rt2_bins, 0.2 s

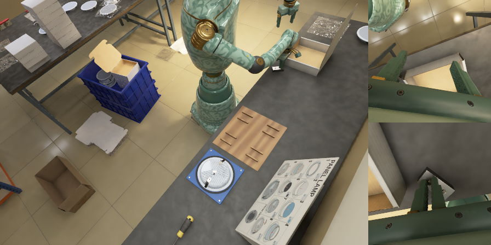R 450 57 37, 1 -1 -100, -27 -96 1, 8. L 394 279 185, 1 1 -100, 77 64 1, 80. Base. Camera 478 -1096 1087, -35 43 -83, 89 42 -17

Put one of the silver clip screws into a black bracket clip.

0 128 126 148 128 128 128 242 128 128 128 128 128 128 70 128 128 128
